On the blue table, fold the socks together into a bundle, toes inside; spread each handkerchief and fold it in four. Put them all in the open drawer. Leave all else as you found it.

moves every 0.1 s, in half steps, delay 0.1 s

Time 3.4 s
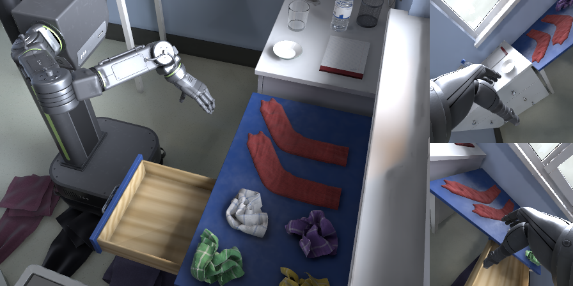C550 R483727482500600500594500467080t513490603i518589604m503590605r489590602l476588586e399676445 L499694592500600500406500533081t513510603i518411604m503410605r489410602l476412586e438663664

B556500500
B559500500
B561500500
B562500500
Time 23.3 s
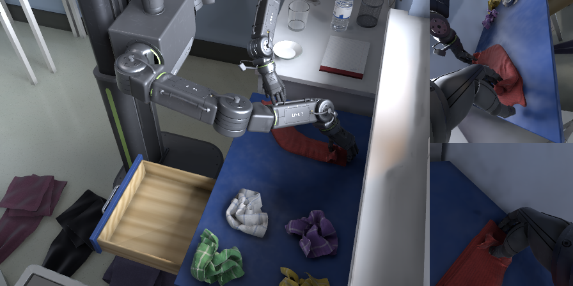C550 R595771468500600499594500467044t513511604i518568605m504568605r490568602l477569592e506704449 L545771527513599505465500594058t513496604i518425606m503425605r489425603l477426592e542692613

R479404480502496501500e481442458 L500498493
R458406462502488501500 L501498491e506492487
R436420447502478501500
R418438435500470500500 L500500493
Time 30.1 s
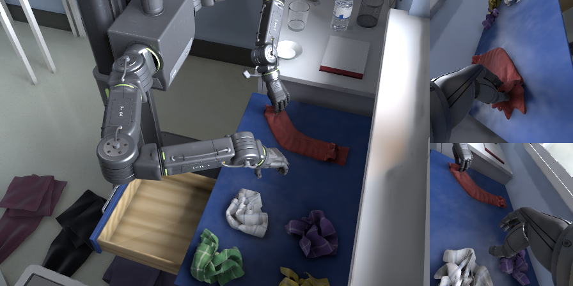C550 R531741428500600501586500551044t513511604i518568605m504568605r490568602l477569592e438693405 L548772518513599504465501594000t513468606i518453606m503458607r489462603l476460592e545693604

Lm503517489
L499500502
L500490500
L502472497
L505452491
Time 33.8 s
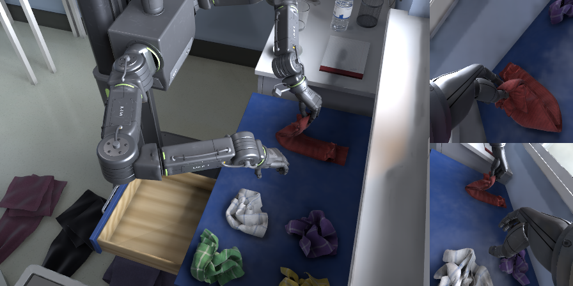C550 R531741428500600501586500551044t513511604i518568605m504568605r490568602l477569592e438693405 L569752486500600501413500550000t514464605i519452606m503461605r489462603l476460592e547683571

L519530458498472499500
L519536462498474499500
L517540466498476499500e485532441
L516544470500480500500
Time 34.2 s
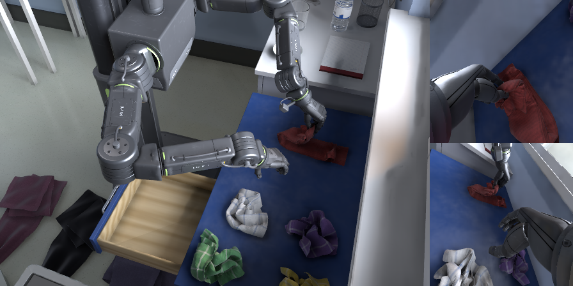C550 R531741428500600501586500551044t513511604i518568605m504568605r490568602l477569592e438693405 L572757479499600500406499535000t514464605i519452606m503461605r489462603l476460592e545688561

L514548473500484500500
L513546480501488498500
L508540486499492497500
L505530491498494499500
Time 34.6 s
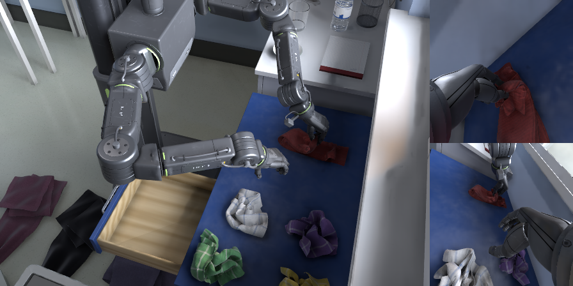C550 R531741428500600501586500551044t513511604i518568605m504568605r490568602l477569592e438693405 L575765474499600501404499527000t514464605i519452606m503461605r489462603l476460592e543694553

hold
hold
L499502502
hold
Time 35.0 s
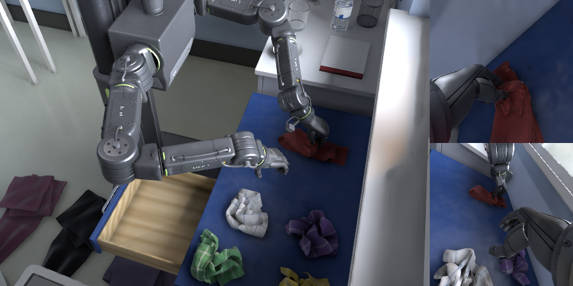C550 R531741428500600501586500551044t513511604i518568605m504568605r490568602l477569592e438693405 L575768473499600500403499525000t514464605i519452606m503461605r489462603l476460592e542697550

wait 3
L499502502t507457468i497528485m502513492r500499500
L499504502t503472483i498516492m501502496r499492501l499494501
Lt500501498i499497498m500484501r499481502l498484501
Lt499519500i499487499m500482500r499480501l500478500
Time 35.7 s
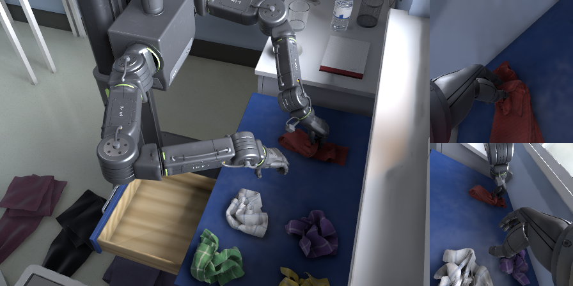C550 R531741428500600501586500551044t513511604i518568605m504568605r490568602l477569592e438693405 L575769473499600500403499525000t514464605i519451607m503460605r489461603l476459592e542698550

L501500503t498524500i499487499m501479500r500482500
L502500501t498523500i499488499m501485499r501490498l502491499
Lt499511500i500496500m500493500l501495499
Lt500502500m500499500
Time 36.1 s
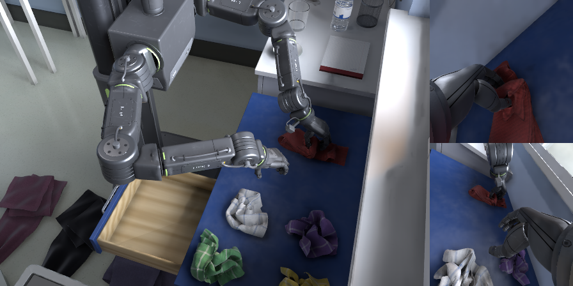C550 R531741428500600501586500551044t513511604i518568605m504568605r490568602l477569592e438693405 L576769473499600500403499525032t513483604i518438605m504439605r488439603l476438592e542698550

Lt500498501
Li500501500
hold
hold
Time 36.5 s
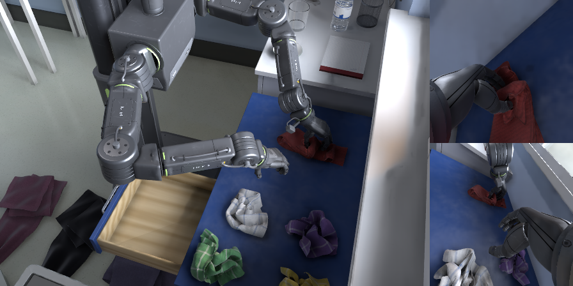C550 R531741428500600501586500551044t513511604i518568605m504568605r490568602l477569592e438693405 L576769473499600500403499525034t512484605i518437605m504437605r489437602l477435591e542698550

hold
hold
L500496504
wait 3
L499486502
L499472502
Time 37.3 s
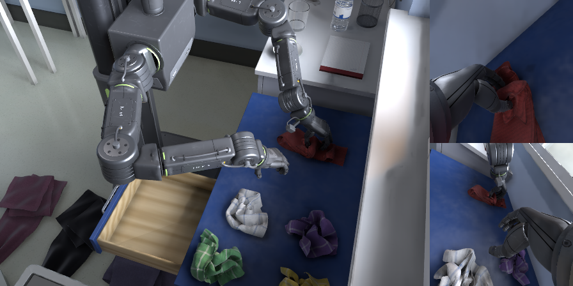C550 R531741428500600501586500551044t513511604i518568605m504568605r490568602l477569592e438693405 L576769473499600500403499525034t512484605i518438605m504438605r489437602l477435591e542698550

L503454499
L511446497500502500500e499472497
L529454492500506500500e496480491
L546472486501512498500
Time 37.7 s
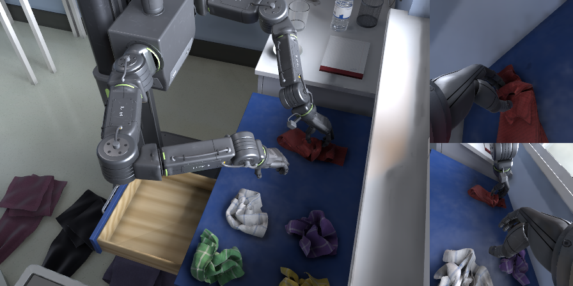C550 R531741428500600501586500551044t513511604i518568605m504568605r490568602l477569592e438693405 L576763473499600500403500525034t512484605i518438605m504438605r489437602l477435591e542695551

L560486483499514497500
L564496480499514497500e487540471
L565506482e479552466
L560518483e470562453
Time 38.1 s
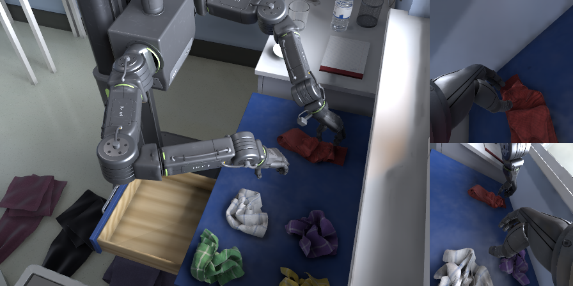C550 R531741428500600501586500551044t513511604i518568605m504568605r490568602l477569592e438693405 L585760470500600500405500531034t512484605i518438605m504438605r489437602l477435591e541696548

L552534488e461564445
L539548491e454562441
L523550498
L511542502
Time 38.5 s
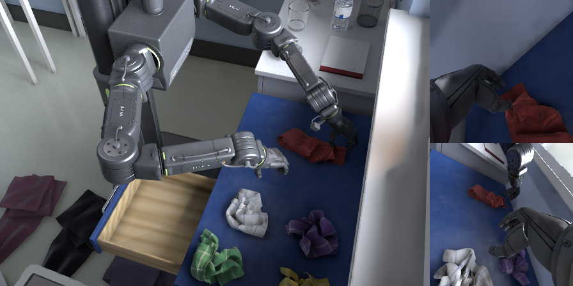C550 R531741428500600501586500551044t513511604i518568605m504568605r490568602l477569592e438693406 L594764467500600500406500533034t512484605i518438605m504438605r489437602l477435591e536705540

L502526504
hold
hold
hold
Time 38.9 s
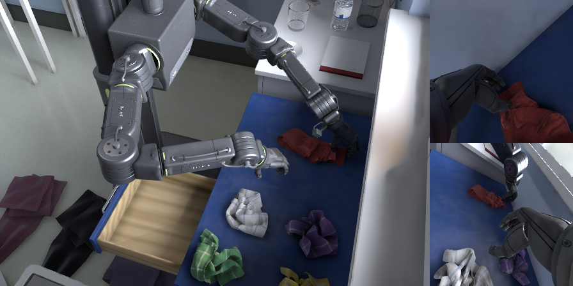C550 R531741428500600501586500551044t513511604i518568605m504568605r490568602l477569592e438693406 L596769466500600500406500533034t512484605i518438605m504438605r489437602l477435591e532710536

hold
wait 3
L495498504
hold
hold
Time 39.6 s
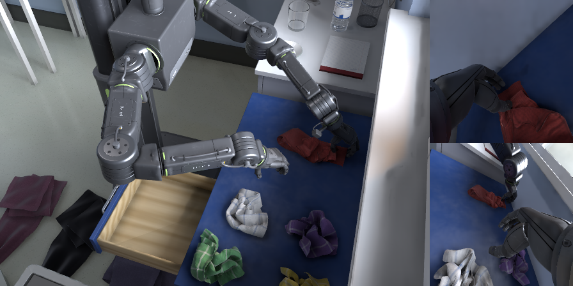C550 R531741428500600501586500551044t513511604i518568605m504568605r490568602l477569592e438693405 L596770466501600500406501533034t512484605i518438605m504438605r489437602l477435591e532710536

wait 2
L495502504499500502500
L491506506
L489510507
L489510507e504514509
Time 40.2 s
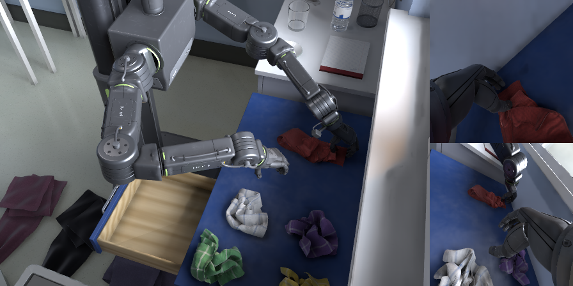C550 R531741428500600501586500551044t513511604i518568605m504568605r490568602l477569592e438693405 L595770466500600500406500533033t512484605i518438605m504438605r489437602l477435591e533710537

L490508505
hold
hold
hold
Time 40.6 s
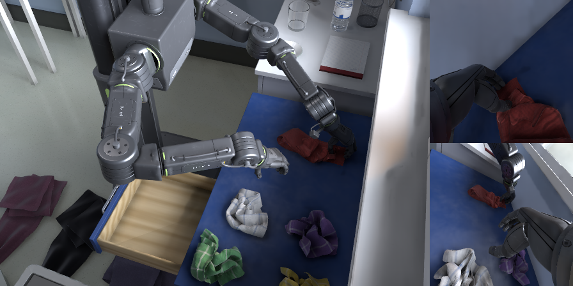C550 R531741428500600501586500551044t513511604i518568605m504568605r490568602l477569592e438693405 L594772467500600500406500533033t512483605i518438605m504438605r489437602l477435591e533712539

hold
Lt501501500
L498502503
hold
L498502503
L498502503
L498504503
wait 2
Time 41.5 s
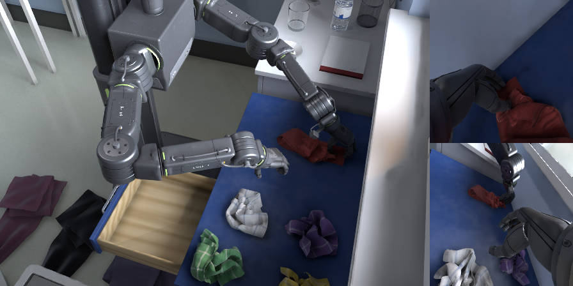C550 R531741428500600501586500551044t513511604i518568605m504568605r490568602l477569592e438693406 L594772467500600500406500533033t513483604i518438605m504438605r489437602l477435591e533712539

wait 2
Lt500497500i500504500m500503500r500504500l500505500
L495502504t500496500i500505500m500505500r500505500l500506500
L492502505t500496500r500505500l500506500
L492502505t500496500i500505500m500505500r500505500l500506500
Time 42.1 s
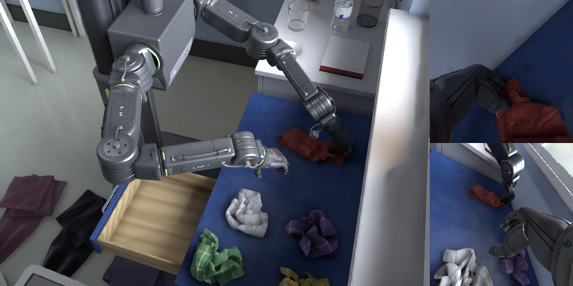C550 R531741428500600501586500551044t513511604i518568605m504568605r490568602l477569592e438693405 L594772467500600500406500533028t512481604i518441605m504441605r489441602l476440591e533712539

L492502505t500496500i500505500m500505500r500505500l500505500
L492502505t500496500i500505500r500505500l500505500
L492502505t500496500i500505500m500505500r500505500l500505500
L492502505t500496500i500505500m500505500r500505500l500505500
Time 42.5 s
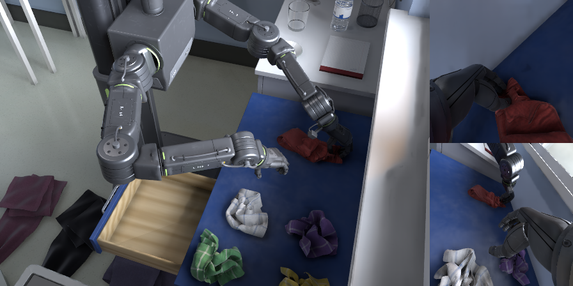C550 R531741428500600501586499551044t513511604i518568605m504568605r490568602l477569592e438693405 L593772467500600500406500533019t512478604i518447605m504446605r489447602l476446591e534712540

L492502505t501496500i500505500m500505500r500505500l500505500
L491500506t501496500i500505500m500505500r500505500l501505500
L491502506t501496500i500506500m500505500r500505500l501505500
L492502505t500496500i500506500m500505500r500506500l500505500
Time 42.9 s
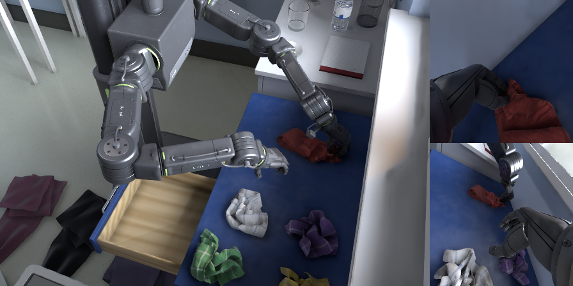C550 R531741428500600501586500551044t513511604i518568605m504568605r490568602l477569592e438693405 L592772468500600500406500533009t512473604i518452606m504452605r489452602l477452592e535712542

L492502505t500496500i500507499m500505500r500506500l500505500
L495504504t500495500i500507498m500506499r500506500l500505500
L495504504t500495500i500507498m500506499r501505500l500504500
Lt500494500m500507499
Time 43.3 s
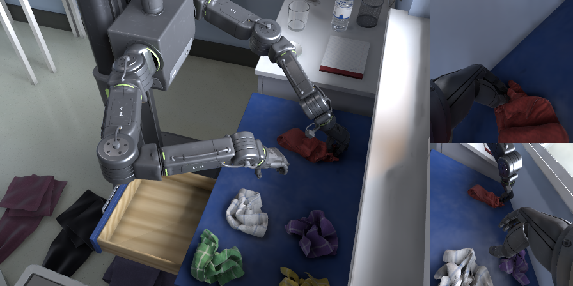C550 R531741428500600501586500551044t513511604i518568605m504568605r490568602l477569592e438693405 L591772468500600500406500533003t512471605i518456606m503456606r489459603l477458592e536712543

Lt501494499i499504499m500503499
Lt503474489i498514494m501509495
Lt506458475i496523487m501514491
Lt509452466i497529483m502517490
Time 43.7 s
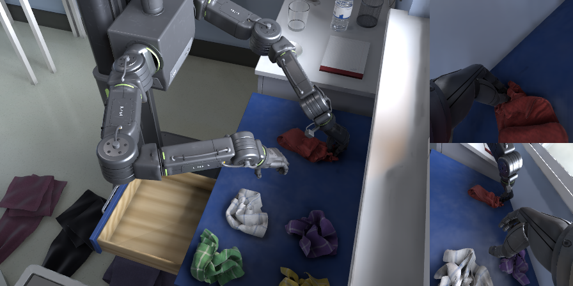C550 R531741428500600501586499551044t513511604i518568605m504568605r490568602l477569592e438693405 L591772468500600500406500533001t512470605i516457606m504456607r490461603l477460592e536712543

Lt509453466
hold
Lm502517490
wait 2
L498494503
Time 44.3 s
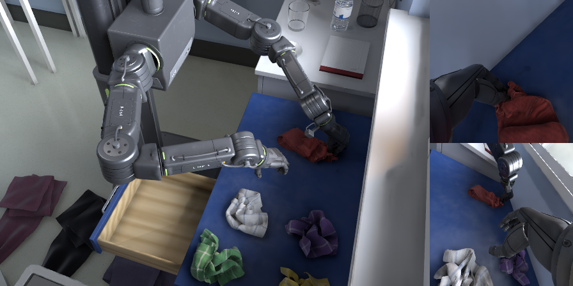C550 R531741428500600501586500551044t513511604i518568605m504568605r490568602l477569592e439693406 L591772468500600500406500533000t513469605i518458606m503458606r490461603l477460592e536712543

L496484502
L495470504499500497500e509498512
L491456504498500496500
L489448507497500493500
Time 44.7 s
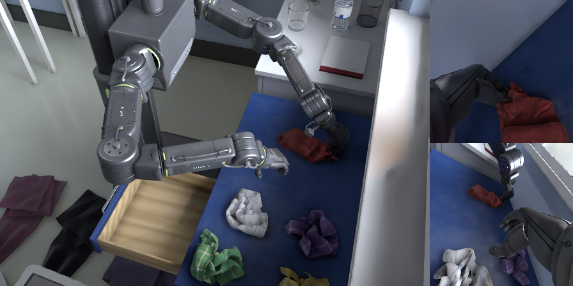C550 R531741428500600501586500551044t513511604i518568605m504568605r490568602l477569592e438693406 L591770468500600500406500533000t513469605i518458606m503458606r490461603l477460592e537711544

L485446509496500491500
L478450512496502491500
L472454515496504488500
L466458517494506487500
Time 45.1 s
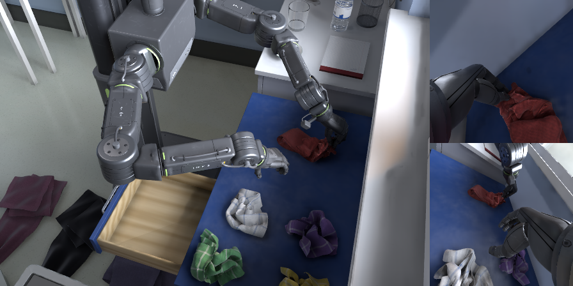C550 R531741428500600501586500551044t513511604i518568605m504568605r490568602l477569592e438693405 L588761469505600498406506533000t513469605i518457606m503458606r490461603l477460592e541709550

L461464521494508487500e521476546
L457472520494510487500e518478544
L455478524494510487500e516480543
L450484523494508487500
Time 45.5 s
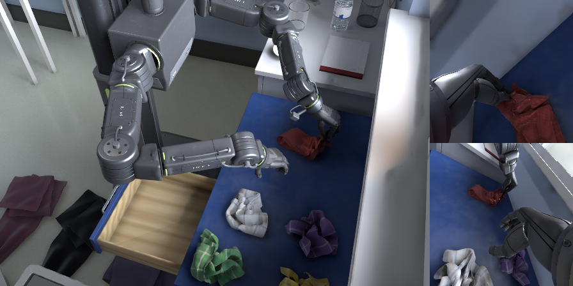C550 R531741428500600501586499551044t513511604i518568605m504568605r490568602l477569592e438693406 L582756472513599494408515537000t513469605i518457606m503458606r490461603l477460592e544705558

L450488523494508487500
L459492521496506488500
L468494518
L479498511498502496500
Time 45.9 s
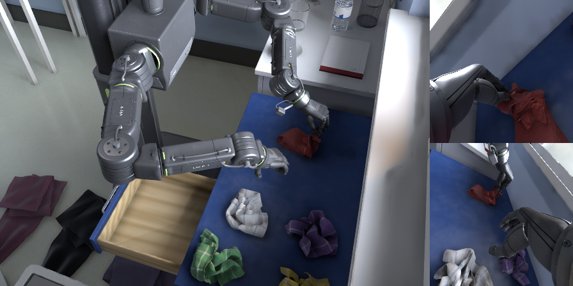C550 R531741428500600501586499551044t513511604i518568605m504568605r490568602l477569592e438693405 L575754475521597490411523540000t513469605i518457606m503458606r490461603l477460592e546704565

L490498505
hold
hold
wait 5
L492500505499502497500
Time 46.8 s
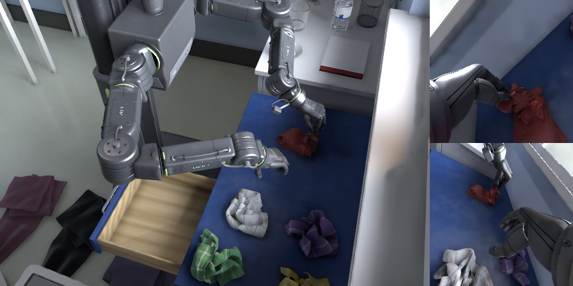C550 R531741428500600501586500551044t513511604i518568605m504568605r490568602l477569592e438693405 L574754476521597489412524541000t513469605i518457606m503458606r490461603l477460592e547704566

L480500509499504494500
L467500515496504491500
L457500520494506487500
L450502523493506484500e504504521
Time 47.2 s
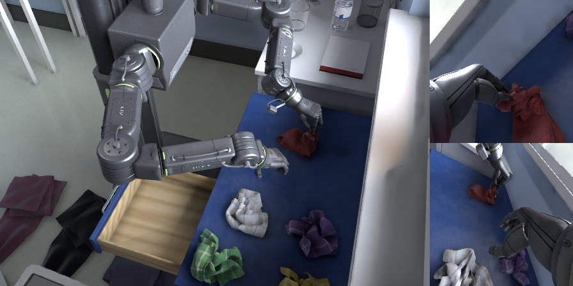C550 R531741428500600501586500551044t513511604i518568605m504568605r490568602l477569592e438693405 L571754477525596488413527542000t513468605i518457606m503458606r490461603l477460592e547705567

L448506524493506484500
L450512523494506487500
L453520523494506487500
L457526520493506489500
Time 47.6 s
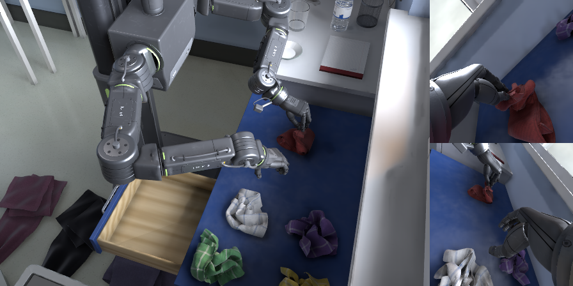C550 R531741428500600501586500551044t513511604i518568605m504568605r490568602l477569592e438693405 L563755481532593483418536544000t513468605i518457606m503458606r490461603l477460592e547706571

L460532520493506489500
L464536516495504490500e494526501
L468540513495502492500e498498485
L475536510497500493500e501474472
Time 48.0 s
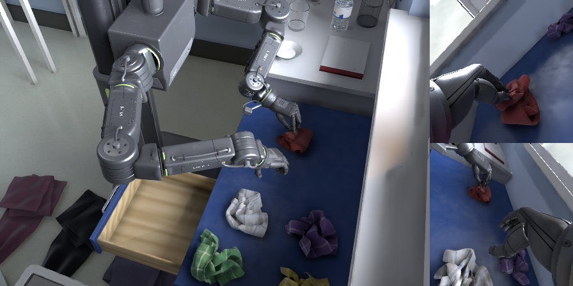C550 R531741428500600501586500551044t513511604i518568605m504568605r490568602l477569592e438693405 L557760483538590479422543545000t513468605i518457606m503458606r490461603l477460592e547711573

L483528508e502466471
L492516505e501476479
L496508502e500488488
hold
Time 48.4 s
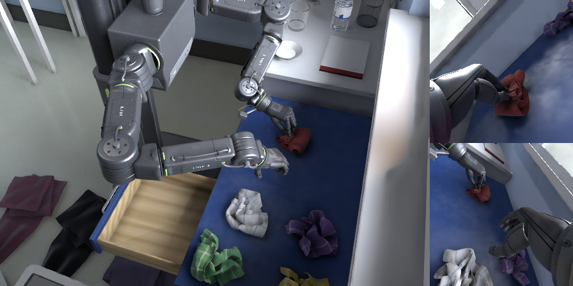C550 R531741428500600501586500551044t513511604i518568605m504568605r490568602l477569592e438693406 L554765484540589478423545544000t513468605i518457606m503458606r490461603l477460592e547707569

hold
hold
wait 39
L496502502e499492490
L493508500e500476481
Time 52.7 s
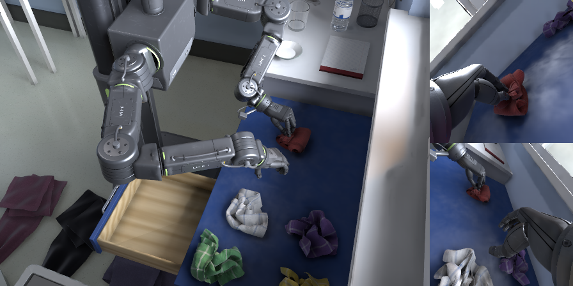C550 R531741428500600501586500551044t513511604i518568605m504568605r490568602l477569592e438693406 L554765484540589478423545544000t513468605i518456606m503458606r490461603l477460592e547706568

L488510500498500499500e497472470
L488512500e497470470
Le496482476
hold
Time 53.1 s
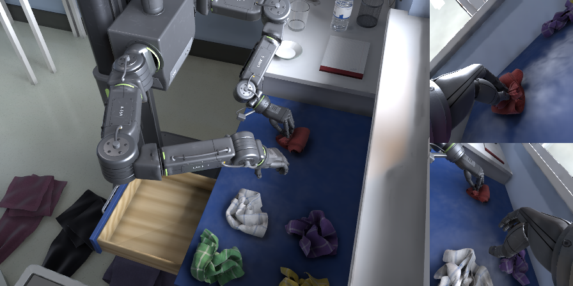C550 R531741428500600501586500551044t513511604i518568605m504568605r490568602l477569592e438693406 L553767484540589478423546544000t513468605i518456606m503458606r490461603l477460592e546702564

hold
hold
hold
L496500502t507455467e500490496
L495500504t505462476i497522488m501510493r499496500l499497501e499484490
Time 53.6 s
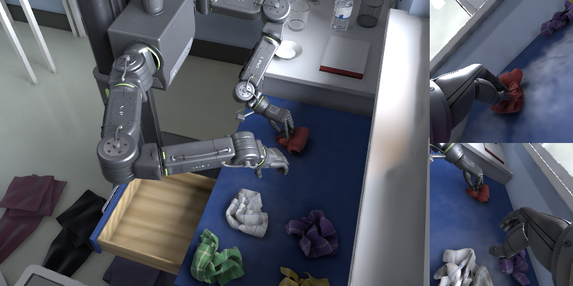C550 R531741428500600501586500551044t513511604i518568605m504568605r490568602l477569592e438693405 L552767484540589478423546544000t513468605i518456606m503458606r490462603l477460592e546701563

L494500506t501486493i499504497m500495498r499488501l498488501e496482483
L494498506t499510500i499486500m500483499r499480500l500479500e496480483
L494500506t499517500i499486499r500481500l500482500e496478483
L492502505t500521501i499482498m500483499l501489499e496482483
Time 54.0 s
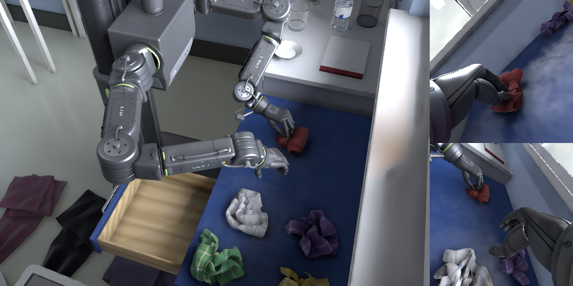C550 R531741428500600501586499551044t513511604i518568605m504568605r490568602l477569592e438693406 L552767484540589478423546544001t513466603i518453606m503452605r489451603l475450593e546698561

Lt500512500m500492499r501494499l501494499e496484483
L492502505t500504500i500495500m500497500e495488485
L494502506t500499500i500501501l501498500e495486485
L494502506r500499500e495484485
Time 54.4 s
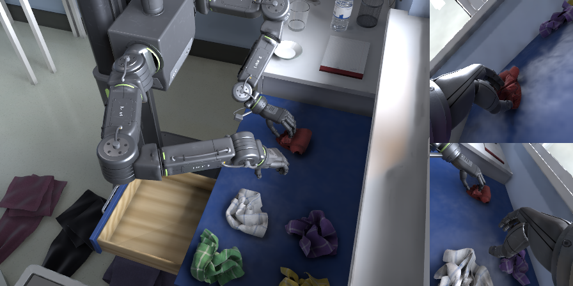C550 R531741428500600501586500551044t513511604i518568605m504568605r490568602l477569592e438693406 L551768485540589478423546544035t513484604i517436604m503437605r490439602l476437592e545695559

Lt500491499r500502500l500503500
Lt501484497i500505499m500503499r500503500
Lt501482496i500506499m500504499l500503500
Lt501491498i500504499r500503500l500503500
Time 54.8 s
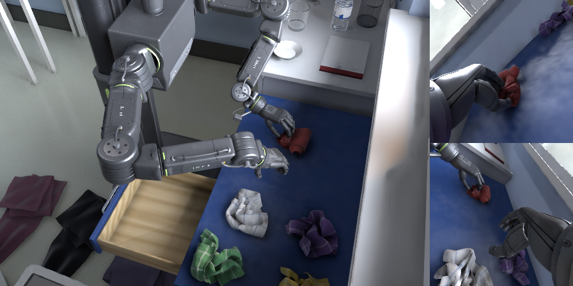C550 R531741428500600501586500551044t513511604i518568605m504568605r490568602l477569592e438693406 L550768485540589478423546544025t513477603i517439605m503439605r490440602l477439592e545693557

Lt500499500m500502500r500503500l500503500
Lt499516503i500496501m500497501r500497500l500496500
L496494502501500503500
L495478504503500507500
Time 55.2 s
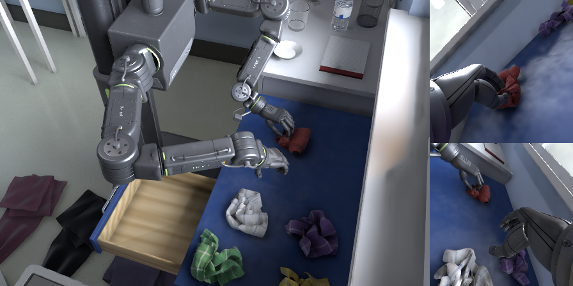C550 R531741428500600501586500551044t513511604i518568605m504568605r490568602l477569592e438693406 L550768485540589478423546544016t513470602i517442605m503441605r490443602l477441592e544693557

L493456507504500512500r500498500
L491434515510504518500e503434533
L490422527511508523500e504416554
L495422546515514526500
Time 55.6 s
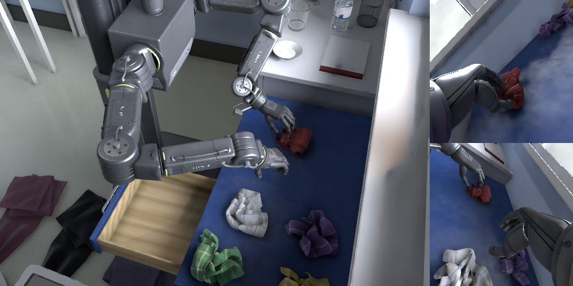C550 R531741428500600501586500551044t513511604i518568605m504568605r490568602l477569592e438693406 L549763486535592480420540545031t512482604i517439606m503439605r490438602l477436592e545688560

L501428564515518526500
L505438576516522524500
L509444581517524522500e486428614
L508448578517526522500e475426605
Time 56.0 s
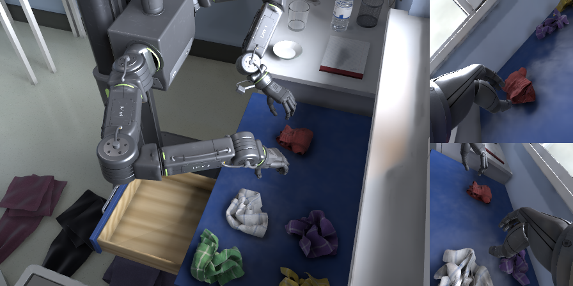C550 R531741428500600501586499551044t513511604i518568605m504568605r490568602l477569592e438693406 L549751495520597486420525555031t512483604i517439606m503439605r490438602l477436592e545675574

L509448574516526519500e469432596
L506450570516526519500e470454594
L506454562517524518500e476476589
L506464551514520516500e482492571
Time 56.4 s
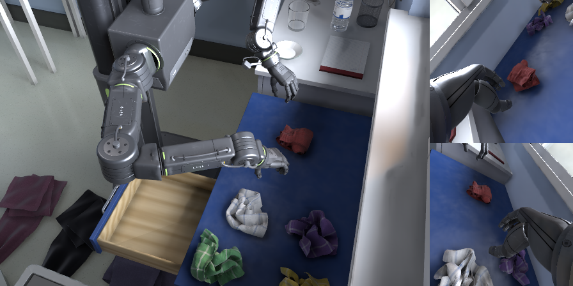C550 R531741428500600501586499551044t513511604i518568605m504568605r490568602l477569592e438693405 L550743507507599493427510568031t512483604i517439606m503439605r490438602l477436592e541664591

L504474535510516511500e487498548
L504486521
hold
L500498504
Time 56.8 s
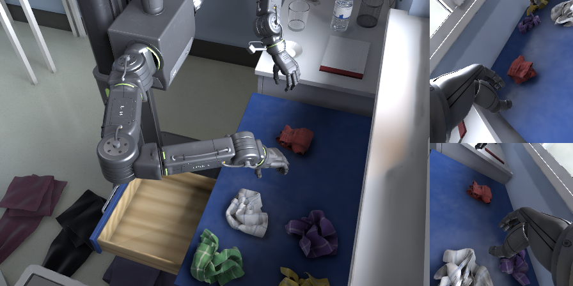C550 R531741428500600501586500551044t513511604i518568605m504568605r490568602l477569592e438693406 L550738514500600499434501575031t512483604i517439606m503439605r490438602l477436592e539663601

hold
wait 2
Rt500493501i500509499m500504500r500501500
Rt500478498i500524495m500517498r500510499l499505499
Rt500466491i500532491m500529494r500522497l499513496
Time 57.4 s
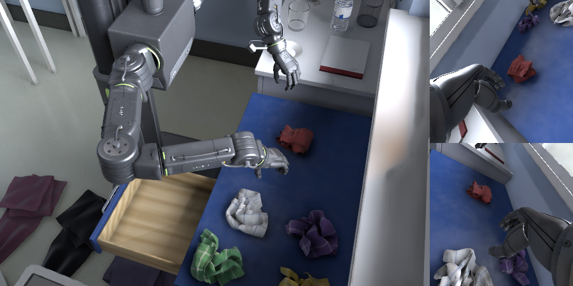C550 R531741428500600501586500551051t513507605i518572605m504570605r490569602l477569592e438693406 L551738514500600500435500576031t512483604i517439606m503439605r490438602l477436592e539663602

Rt500466485i500530488m500535488r500531492l498528486
Rt498477486i500522488r500530489l498528482
Rt500489491i500512492m500516491r500520490l499520485
Rm500507495r500512493l500509491
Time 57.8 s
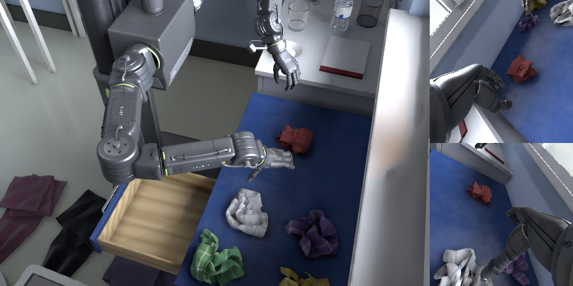C550 R531741428500600501586500551080t512473593i518607592m503606594r490602594l475598578e438693406 L551738514500600500435500576031t512483604i517439606m503439605r490438602l477436592e539663601

Rt501498497r500506495
R502498508500502500500l499504495 L500498504
R511498521500510500500 L501494510
R523498540498520499500 L504490517
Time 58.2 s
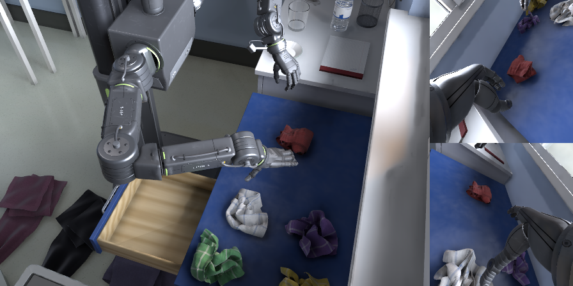C550 R531741429500600501586500550080t513469589i518610590m503610591r490610588l474604571e439693406 L551738515500600500435500576031t512483604i517439606m503439605r490438602l477436592e539663602

R536500560497530501500 L506486525e494510532
R547502576498538499500 L509482531e494518541
R552504584500544500500 L510482534e492516544
R551506585500546500500 L511480535
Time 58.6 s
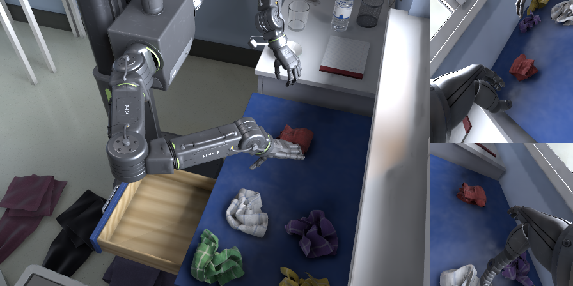C550 R537741438500600499594501535080t513469589i518610590m503610591r490611588l474605570e444692406 L552736518500600500434500576031t512483604i517439606m503439605r490438602l477436592e538664606

R549506584501546498500 L511480535
R547508583499546497500e590486525 L510480537
R544508581499548497500 L509482536
R543508578498548499500 L509482536e486514538
